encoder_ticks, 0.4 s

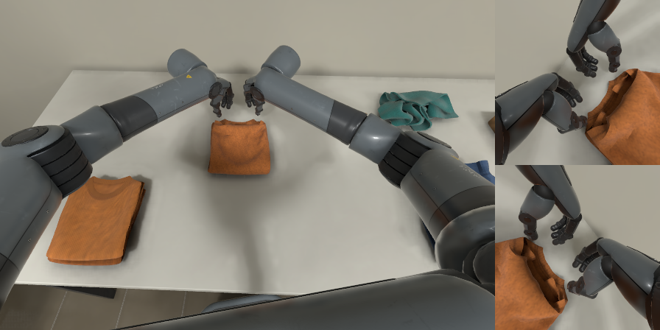R joints 48 34 -49 77 42 -59 32, 704 -127 854, -7 1 -100, 97 25 -6, 29, tips 17 24 124, 26 70 125, 6 70 124, -15 70 121. L joints 67 22 -70 59 64 -46 18, 714 -23 853, -6 -1 -100, -82 57 4, 29, tips 17 -24 123, 26 -70 125, 6 -70 125, -15 -70 121. Torso joints 658. Base. Head -9 56. Camera 121 -11 1400, 55 -9 -83, -16 -99 0
2592,2438,1492,2921,2527,1378,2408,29,17,24,124,26,70,125,6,70,124,-15,70,121,2812,2295,1252,2717,2779,1528,2258,29,17,-24,123,26,-70,125,6,-70,125,-15,-70,121,658,0,0,2048,1946,2686

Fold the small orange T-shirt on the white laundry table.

2578,2456,1496,2966,2469,1394,2437,29,17,24,124,25,70,125,6,70,124,-14,69,121,2806,2328,1255,2776,2720,1543,2306,29,17,-24,123,25,-69,124,6,-70,125,-15,-70,121,658,0,0,2048,1946,2685
